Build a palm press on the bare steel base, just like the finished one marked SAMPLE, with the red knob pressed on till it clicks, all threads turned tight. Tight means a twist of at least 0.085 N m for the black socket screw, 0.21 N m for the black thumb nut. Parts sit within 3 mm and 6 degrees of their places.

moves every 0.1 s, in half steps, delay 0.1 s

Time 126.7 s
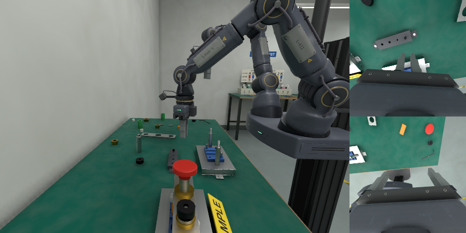C513 R549503504500600500503500600110e623429528 L513558411500600500533500594015e569451384

L480506502500462502500
L480508500500462502500
L480510502500462500500
L480512502500462500500
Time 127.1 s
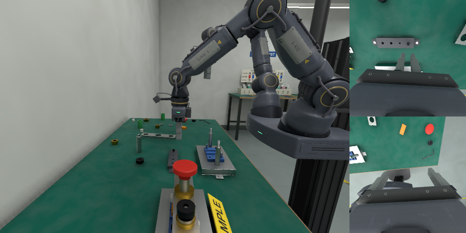C513 R549503504500600500503500600110e623429528 L508560411500600500505500600015e567453388

L480516502500462500500
L484524499500466500500
L488534500500476500500
L496530499500486502500
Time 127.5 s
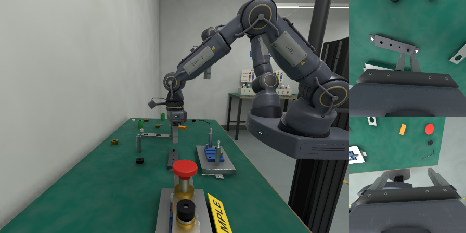C513 R549503504500600500502500600110e623429528 L504564411500600500479500598015e563457392

L500514500
hold
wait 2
L502498500500500500505
hold
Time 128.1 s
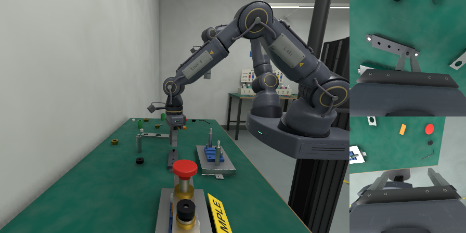C513 R549503504500600500503500600110e623429528 L503568411500600500475500597015e561459393

hold
hold
L502504500
L504516499
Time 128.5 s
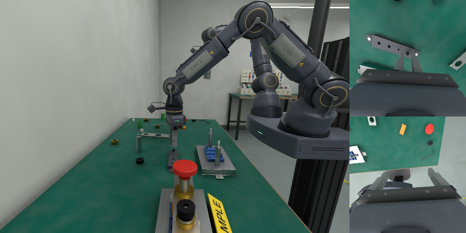C513 R549503504500600500503500600110e623429528 L503568411500600500475500597020e561459393

L504522499
L502524500
L502516500
hold
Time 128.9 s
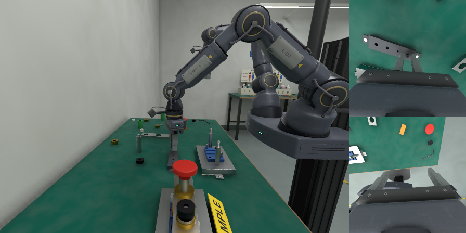C513 R549503504500600500502500600110e623430528 L503573412500600500475500597020e559462393

L502500498
hold
hold
L502498500500500500480
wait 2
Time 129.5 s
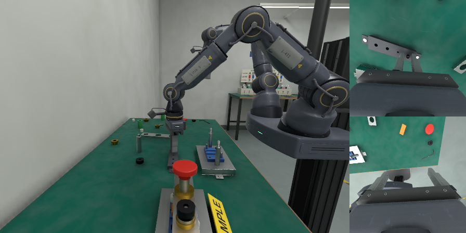C513 R549503504500600500503500600110e623429528 L503573411500600500475500597020e559462393

hold
hold
hold
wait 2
L502478500
